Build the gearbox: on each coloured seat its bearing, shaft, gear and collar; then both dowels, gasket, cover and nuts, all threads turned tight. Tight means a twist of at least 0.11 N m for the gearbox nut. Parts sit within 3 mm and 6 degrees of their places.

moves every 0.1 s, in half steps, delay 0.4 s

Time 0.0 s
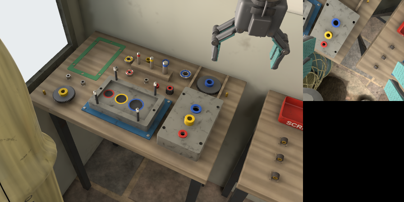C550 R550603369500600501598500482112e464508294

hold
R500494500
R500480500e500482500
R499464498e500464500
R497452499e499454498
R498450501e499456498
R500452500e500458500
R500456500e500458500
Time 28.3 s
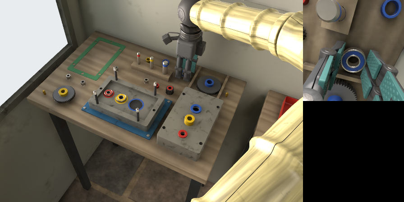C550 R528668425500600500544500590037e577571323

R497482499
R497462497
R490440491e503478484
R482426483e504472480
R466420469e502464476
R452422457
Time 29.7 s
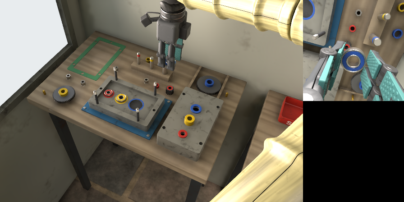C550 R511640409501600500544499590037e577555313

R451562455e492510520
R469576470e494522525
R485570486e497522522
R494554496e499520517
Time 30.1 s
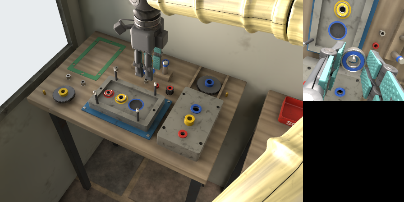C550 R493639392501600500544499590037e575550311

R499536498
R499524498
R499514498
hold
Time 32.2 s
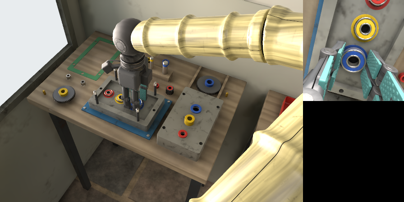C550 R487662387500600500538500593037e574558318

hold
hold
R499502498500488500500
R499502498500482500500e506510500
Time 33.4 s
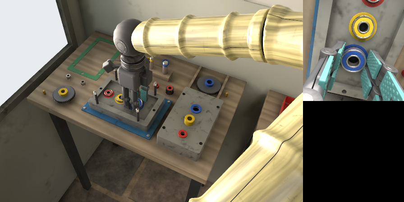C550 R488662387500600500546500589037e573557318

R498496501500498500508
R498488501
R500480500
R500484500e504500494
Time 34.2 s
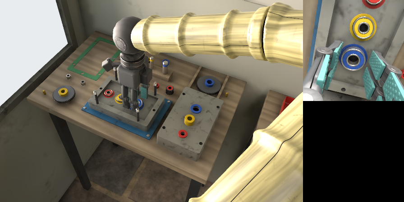C550 R487660387500600500544500590045e573556318

hold
hold
hold
R498506501
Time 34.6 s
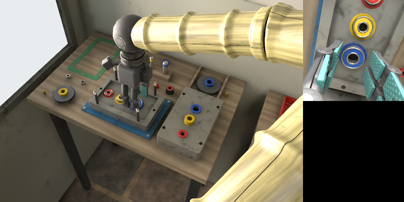C550 R488660387500600500544500590043e574556318

R498514501
R500518500
R499518498
R499520498
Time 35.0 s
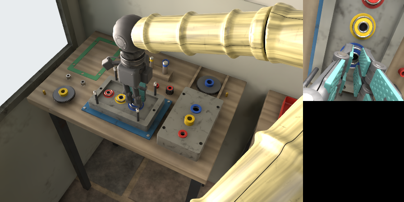C550 R488660387500600500544500590012e574556318

R499528498
R501532497
R501534497
hold
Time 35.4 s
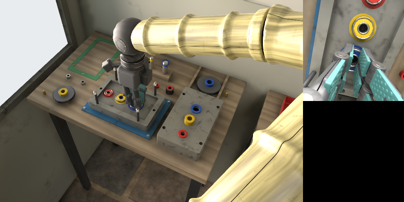C550 R487662387500600500543500590012e573557318

hold
R501516497e501510504
R502496499e503502497
R501478504e502492493
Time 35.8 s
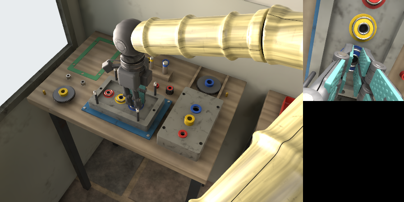C550 R487662387500600501543500590012e573557319

R498460513e494484496
R495450540e484482508
R494448570e474486524
R494450589e465490535
R493452597500500500508e457494542
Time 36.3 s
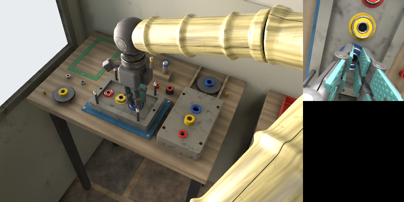C550 R488661388500600500544500590012e574557318

R492452602e453496543
R492456602e452498546
R492460602e451502548
R493468597e450506546
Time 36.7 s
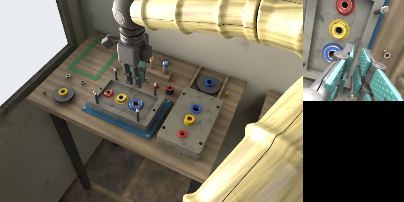C550 R487648403500600499543501590012e566554324

R495484580e457510540
R496502556e469514532
R498514530
R499522509
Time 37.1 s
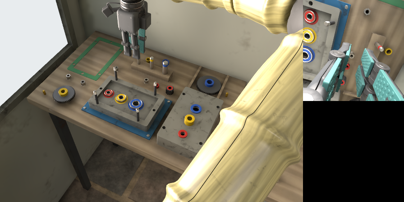C550 R486640422500600499543501590020e559554332

R500516500
R499506498
hold
hold
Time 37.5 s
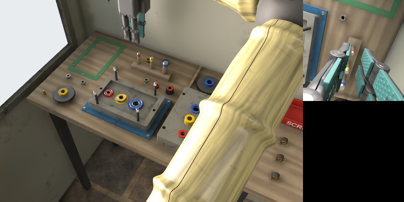C550 R485639436500600499543501590020e551556339

R500532500
R499562498e504528511
R499564498e505530513
R500546500e503522509
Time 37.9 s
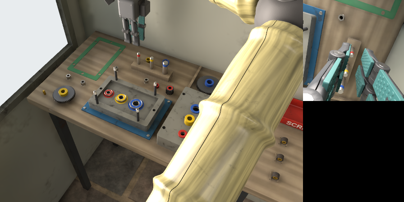C550 R485641436500600500543500590020e551557339

R499534498
R497534499
R498528501
R500518500
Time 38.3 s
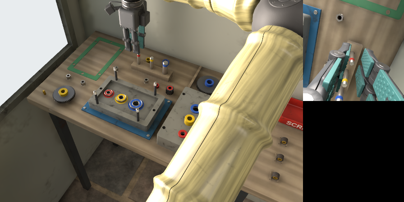C550 R485651435500600500543500590020e552561341

R500506500
hold
R498500501500500500480
hold
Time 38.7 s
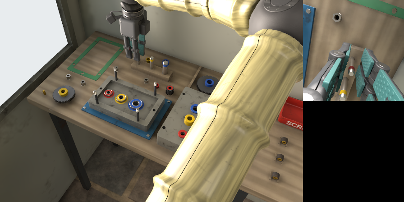C550 R485658435500600500543500590020e552564343

hold
R499498498
hold
hold
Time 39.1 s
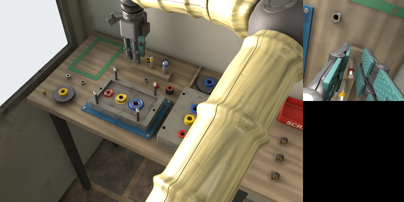C550 R485659435500600500543500590019e552565343

hold
R500480500
R499456498
R494430489e505472484
R487416479e505464477
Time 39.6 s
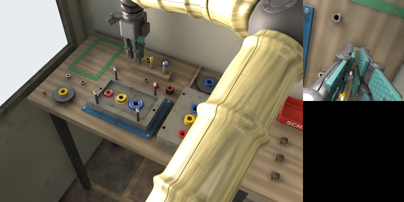C550 R485659435500600500543500590008e552564343

R474412462e505454471
R465418442e505450466
R455434424e507452466
R448454414e505456466
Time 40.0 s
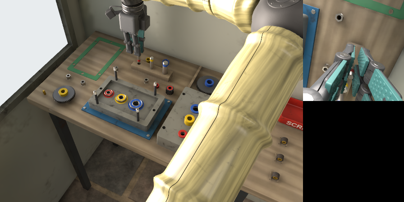C550 R484648434500600500543500590008e552558339

R443476407e505464471
R443498407e503474478
R451532417e502492493
R462558437e499506504
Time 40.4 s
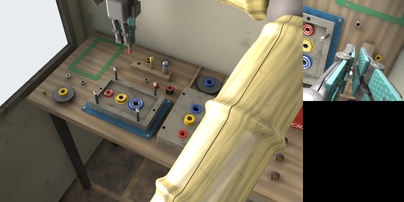C550 R478634423500600501543500590008e554550334

R477568463e498516513
R490562482e499520515
R496546493e500516513
R499532496e499512511
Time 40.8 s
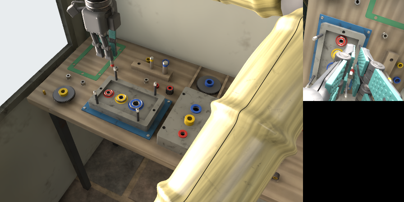C550 R466633404500600501543499590008e554544329

R498516501e499506504
Re501502502
R500498500
hold
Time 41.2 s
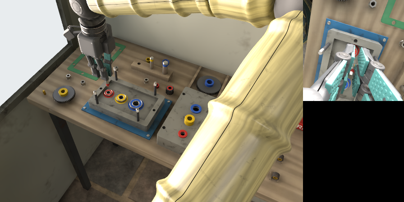C550 R463646399500600500544500590008e554548332

hold
R500508500
R500516500
R500516500
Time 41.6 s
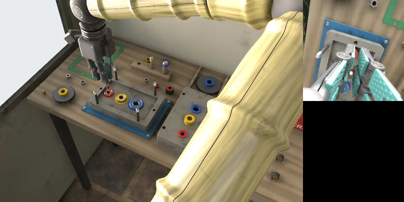C550 R463648399500600500543500590008e553548333

R498512501
R498514501
R500518500
R499516498
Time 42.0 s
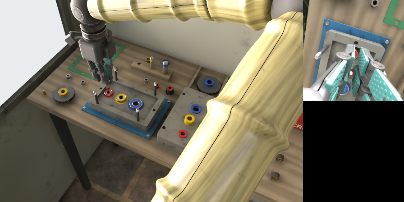C550 R463650399500600500543500590008e553549333

R500514500
R500508500
Re503506501
hold
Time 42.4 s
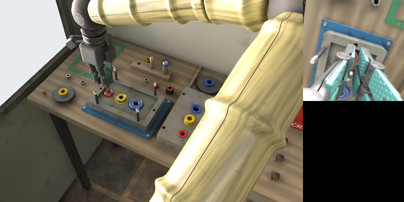C550 R463653399500600499543501590008e553550334

hold
R500498500502500499510
R500494500502500499509
R500480500
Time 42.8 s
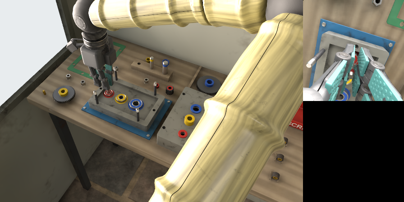C550 R463655399500600500544500590008e553551335

R501464502
R507444508e507484483
R518432517e510484480
R537432534e514488480
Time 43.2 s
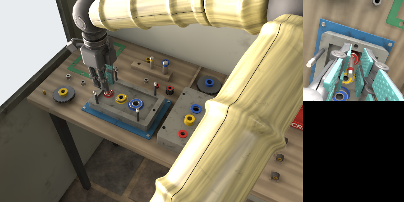C550 R463655399500600500544500590018e553551335

R551440550e516496484
R563458561e516506490
R571476565499500498505e513512495
R574488568e511518502
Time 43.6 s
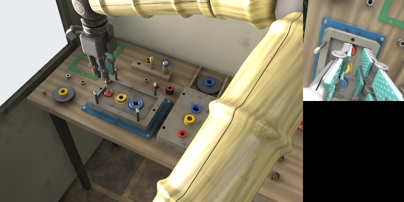C550 R466642402500600501543500590017e556547330

R572496569e511524507
R569506565
R560514558
R543524540
